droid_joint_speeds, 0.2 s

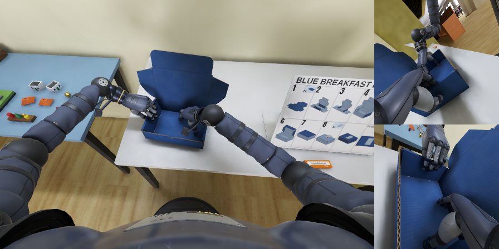R joints 27 21 -51 101 24 -64 17, 493 -15 16, 2 1 -100, 79 61 2, 96, tips 16 -7 123, 21 103 125, 4 104 125, -12 105 122, -28 102 104. L joints 44 37 -51 69 110 -77 -93, 515 158 49, -2 -31 -95, 24 92 -30, 12, tips 16 -36 123, 21 -63 125, 4 -64 125, -13 -63 121, -27 -63 109. Torso joints 719. Base. Head -1 58. Camera 117 -2 636, 53 -1 -85, -2 -100 0

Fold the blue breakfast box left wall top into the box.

[0.00, 0.00, 0.00, 0.00, 0.00, 0.00, 0.00, 0.15, 0.000, 0.000, 0.000, 0.000, 0.000, 0.000, -0.001, 0.002, 0.005, 0.000, 0.000, 0.000, 0.000, 0.000, 0.000, -0.08, -0.05, 0.14, -0.21, 0.25, -0.13, -0.23, 1.00, 0.000, 0.000, 0.000, 0.000, 0.000, 0.000, 0.000, 0.000, 0.000, 0.000, 0.000, 0.000, 0.000, 0.000, 0.000, 0.000, 0.000, 0.000, 0.00, 0.00, 0.00]
